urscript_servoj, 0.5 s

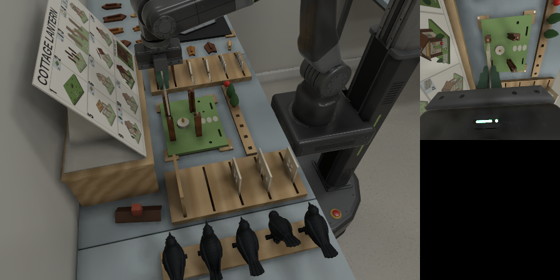R joints -12 28 70 0 83 101, 569 45 191, 0 0 -100, -100 -2 0, 4. Torso joints 326. Base. Camera 569 724 763, -11 -62 -77, -98 20 -2
servoj([-0.2169, 0.4807, 1.2170, 0.0012, 1.4418, 1.7685])
rq_move(245)
set_torso([0.326])
set_base([0.000, 0.000, 0.0000])

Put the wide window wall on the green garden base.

servoj([-0.2154, 0.4848, 1.2274, -0.0020, 1.4271, 1.7669])
rq_move(255)
set_base([0.000, 0.000, 0.0001])
